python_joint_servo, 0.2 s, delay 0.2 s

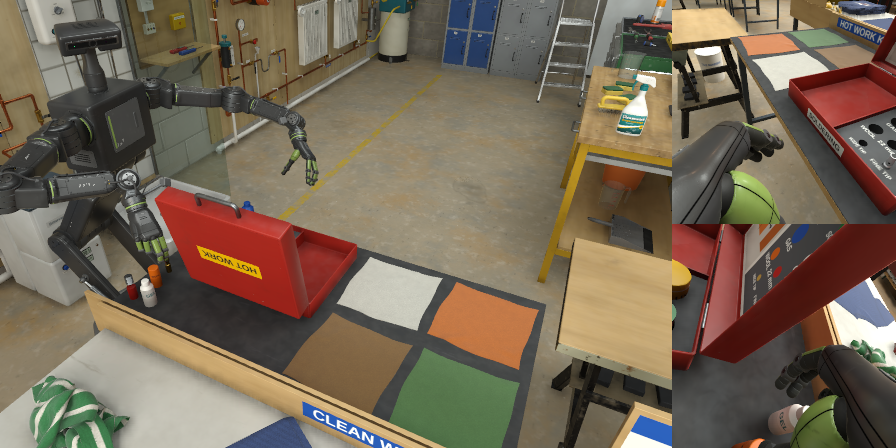R joints 90 76 -104 130 44 -82 98, 414 -348 133, 0 1 -100, 80 -60 0, 51, tips 15 14 124, 24 80 125, 6 80 125, -10 41 66, -22 40 59. L joints 77 39 -81 54 122 -50 -6, 642 188 149, -19 -58 -79, -96 29 2, 96, tips 15 12 123, 21 -106 124, 4 -106 125, -13 -107 122, -28 -104 102. Torso joints 431. Base. Camera 1242 -1271 996, -24 79 -56, 95 30 1
right.servo_j([1.579, 1.324, -1.815, 2.266, 0.768, -1.434, 1.710])
right.gripper.move(0.051)
right.move_thumb(0.015, 0.014, 0.124)
right.move_index(0.024, 0.080, 0.125)
right.move_middle(0.006, 0.080, 0.125)
right.move_ring(-0.010, 0.041, 0.066)
right.move_little(-0.022, 0.040, 0.059)
left.servo_j([1.336, 0.673, -1.421, 0.949, 2.138, -0.871, -0.098])
left.gripper.move(0.096)
left.move_thumb(0.015, 0.012, 0.123)
left.move_index(0.021, -0.106, 0.124)
left.move_middle(0.004, -0.106, 0.125)
left.move_ring(-0.013, -0.107, 0.122)
left.move_little(-0.028, -0.104, 0.102)
torso.move(0.431)
base.move(0.000, 0.000, 0.000)

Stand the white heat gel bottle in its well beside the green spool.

right.servo_j([1.560, 1.444, -1.800, 2.217, 0.763, -1.365, 1.625])
right.gripper.move(0.052)
left.servo_j([1.336, 0.673, -1.421, 0.948, 2.138, -0.871, -0.098])
